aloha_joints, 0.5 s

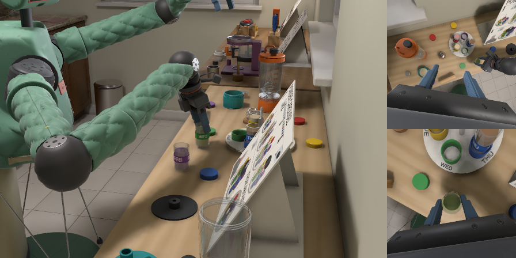R joints 72 79 -59 133 -94 87 36, 592 -385 70, 30 9 -95, 29 -96 0, 43. L joints 105 12 -62 90 -87 99 29, 712 -171 404, 25 -33 -91, -80 -61 0, 61. Torso joints 497. Camera 306 -1674 575, 18 91 -36, 98 -20 0
[1.829, 0.216, -1.083, 1.572, -1.512, 1.726, 0.498, 0.55, 1.264, 1.384, -1.035, 2.317, -1.643, 1.522, 0.620, 0.39, 0.497]

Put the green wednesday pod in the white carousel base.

[1.831, 0.216, -1.082, 1.572, -1.511, 1.727, 0.499, 0.55, 1.388, 1.200, -1.043, 2.129, -1.671, 1.681, 0.754, 0.30, 0.496]
